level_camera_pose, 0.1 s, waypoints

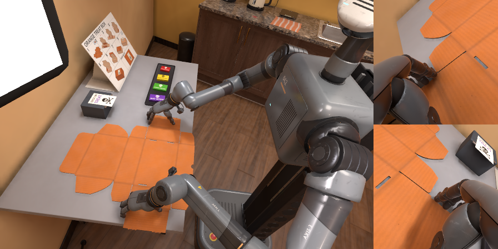R -31 783 739, 8 100 0, -99 8 8, 96, tips 17 -13 122, 29 106 123, 6 106 125, -18 107 121. L -63 782 307, 8 100 0, 99 -8 -8, 96, tips 17 13 122, 29 -106 123, 6 -106 125, -18 -107 121. Base. Camera 804, 9 73 68, 99 -12 0
R492696435508600500401508508096t500500500i500500500m500500500r500500500 L484696327508600500599492492096t500500500i500500500m500500500r500500500 B500500500

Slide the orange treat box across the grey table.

R493693435510600500401510508081t500511502i499489501m500487500r501488500 L484692327510599500599490493082t500489502i499511502m500511500r501512500
